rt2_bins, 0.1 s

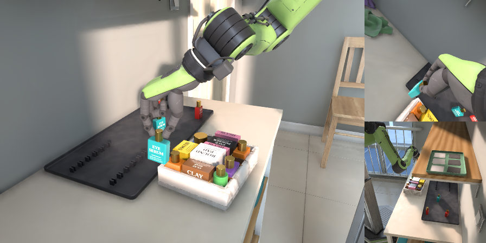R 376 -402 953, 3 -12 -99, 65 -75 11, 3, tips 15 35 124, 15 61 125, 7 45 62, -10 43 56. Base. Camera 649 -9 1189, -59 -70 -41, -76 65 -1

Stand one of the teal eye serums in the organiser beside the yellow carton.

0 128 129 127 127 128 129 255 128 128 128 128 128 128 128 128 128 128 128 128 128 128 128
